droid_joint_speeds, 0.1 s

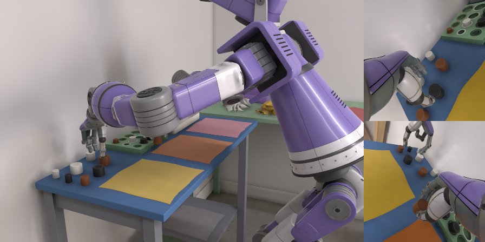R joints 81 19 -67 111 36 -80 39, 465 79 86, 0 1 -100, 78 62 0, 27, tips 15 25 125, 24 66 126, 6 68 125, -10 42 56. L joints 82 67 -61 99 70 -52 10, 553 302 87, 0 0 -100, -93 37 0, 55, tips 15 -12 124, 24 -82 125, 6 -82 125, -10 -40 66. Torso joints 412. Base. Camera -226 1071 484, 49 -83 -27, -86 -50 -2

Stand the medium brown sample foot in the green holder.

[0.13, 0.08, 0.17, -0.51, 0.31, 0.32, -0.48, 0.88, 0.000, 0.000, 0.000, 0.000, 0.000, 0.000, 0.000, 0.000, 0.000, 0.000, 0.000, 0.000, 0.00, 0.00, 0.00, 0.00, 0.00, 0.00, 0.00, 0.42, 0.000, 0.000, 0.000, 0.000, 0.000, 0.000, 0.000, 0.000, 0.000, 0.000, 0.000, 0.000, 0.000, 0.000, 0.000, 0.00]
